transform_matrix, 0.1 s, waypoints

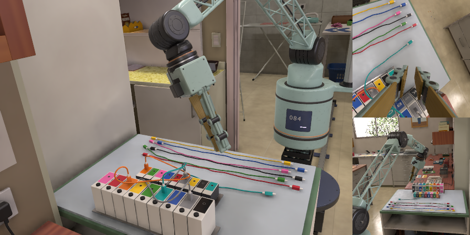R 987 -108 207, 0 41 -91, 61 72 33, 20. Base. Camera 1692 170 597, -80 -47 -38, -48 87 -7
matrix: -0.794 0.608 0.000 0.987 0.554 0.723 0.412 -0.108 0.251 0.327 -0.911 0.207; gripper: 0.020
base: 0.000 0.000 0.000

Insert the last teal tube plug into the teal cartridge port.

matrix: -0.660 0.748 -0.067 0.973 0.600 0.579 0.552 -0.080 0.452 0.324 -0.831 0.190
base: -0.001 0.000 0.000
